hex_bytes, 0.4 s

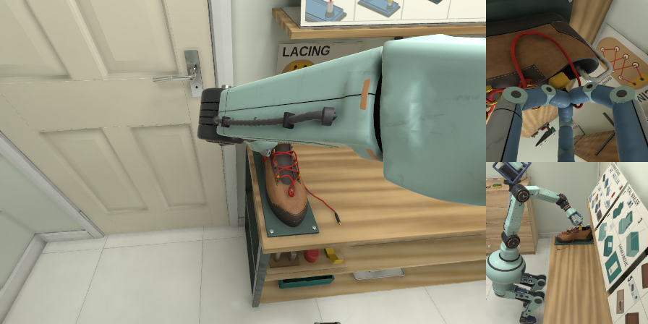R 86 346 436, 46 62 63, 24 -77 59, 0, tips 0 -4 130, 9 5 133, -9 3 134. Base. Head -5 46. Camera 1305, 0 72 70, 100 0 0

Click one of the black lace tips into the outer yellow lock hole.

7FF8117F3800800800FAE800800800800800800800800800800800800800800
